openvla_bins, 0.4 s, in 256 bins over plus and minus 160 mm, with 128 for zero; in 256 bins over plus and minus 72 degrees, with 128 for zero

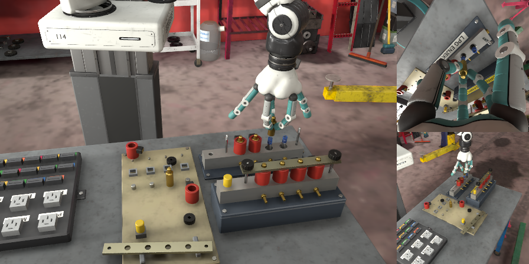R 181 -25 889, -1 82 58, 4 58 -81, 13, tips 0 -14 146, 95 -31 143, 9 13 146, -8 12 147, -95 -31 143. Camera 1477, 1 -82 -58

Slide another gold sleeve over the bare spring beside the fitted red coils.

128 129 130 128 128 128 0 128 128 128 127 128 128 128 128 128 128 128 128 128 128 128
